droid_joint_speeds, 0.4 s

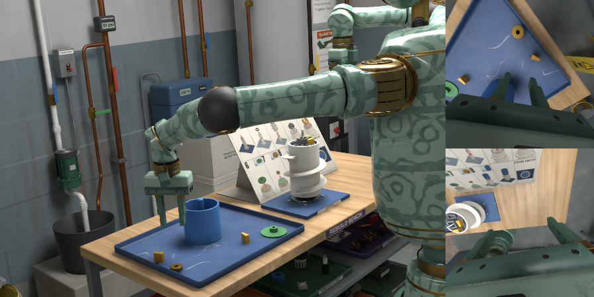R joints 137 63 -119 111 -107 110 -172, 426 -331 317, 0 0 -100, 0 -100 0, 110. L joints 96 52 -111 77 118 -82 -15, 535 382 99, 0 -1 -100, 89 45 0, 39. Torso joints 340. Base. Camera -400 1300 613, 62 -75 -25, -78 -62 -8

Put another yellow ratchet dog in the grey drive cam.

[0.00, 0.00, 0.00, 0.00, 0.00, 0.00, 0.00, 0.00, -0.28, -0.07, 0.14, -0.54, 0.02, 0.10, -0.77, 0.65, 0.000, 0.000, 0.000, 0.000]
